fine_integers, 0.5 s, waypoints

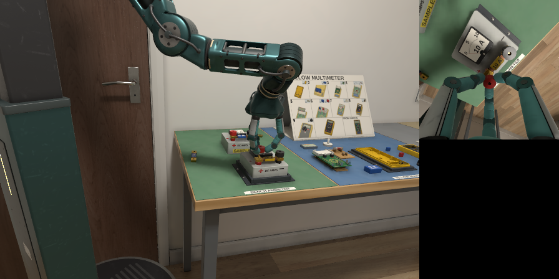R 316 -359 102, 0 0 -100, -54 -84 0, 19, tips 0 -18 152, 16 10 152, -15 9 152. Base. Camera -276 -637 352, 74 58 -34, 62 -78 3
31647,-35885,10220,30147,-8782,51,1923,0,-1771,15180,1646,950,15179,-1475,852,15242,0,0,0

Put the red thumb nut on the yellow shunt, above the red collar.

31722,-35695,9085,30152,-8778,50,369,0,-929,14784,610,130,14568,-374,251,14656,1,0,3
